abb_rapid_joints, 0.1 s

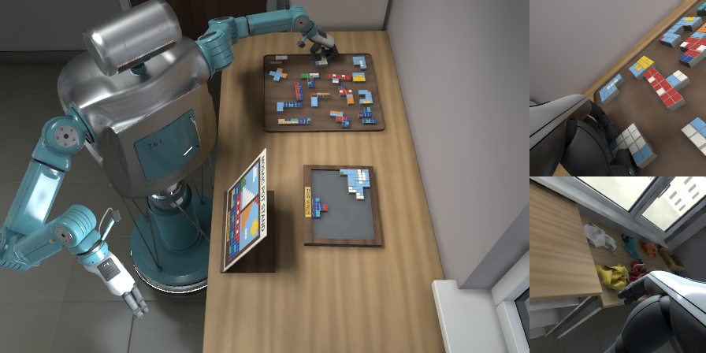R joints 48 56 -13 125 56 -102 36, 474 -329 230, 0 0 -100, 100 0 0, 96, tips 15 -12 123, 21 106 124, 4 106 125. L joints -49 30 76 83 68 -53 -9, 37 754 18, 0 0 -100, -56 -83 0, 8, tips 18 -30 107, 18 -63 108, 7 -43 69. Torso joints 288. Base. Camera 1015 -354 1299, -45 36 -82, 65 76 -2
T_ROB_R: MoveAbsJ [47.7,55.8,-13.0,124.5,56.3,-101.6,35.7], vmax, fine, tool0;
T_ROB_R: g_MoveTo 96.0;
T_ROB_R: Set_thumb [15.0,-12.0,123.1];
T_ROB_R: Set_index [21.2,105.6,124.3];
T_ROB_R: Set_middle [4.0,106.3,125.3];
T_ROB_L: MoveAbsJ [-49.3,29.7,75.9,83.1,67.5,-53.1,-9.4], vmax, fine, tool0;
T_ROB_L: g_MoveTo 8.3;
T_ROB_L: Set_thumb [18.0,-29.7,106.6];
T_ROB_L: Set_index [18.1,-62.6,108.2];
T_ROB_L: Set_middle [6.6,-43.4,69.0];
Set_torso [288.4];
Set_base [0.0,0.0,0.0];

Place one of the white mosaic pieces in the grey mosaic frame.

T_ROB_R: MoveAbsJ [47.3,55.8,-13.1,124.4,56.1,-101.3,35.7], vmax, fine, tool0;
T_ROB_L: MoveAbsJ [-48.7,29.2,79.3,87.2,65.4,-57.9,-7.3], vmax, fine, tool0;
T_ROB_L: g_MoveTo 0.0;
T_ROB_L: Set_thumb [18.6,-39.4,102.5];
T_ROB_L: Set_index [19.8,-52.7,103.5];
T_ROB_L: Set_middle [6.6,-43.4,66.9];
Set_torso [290.1];
Set_base [-0.1,0.0,0.0];
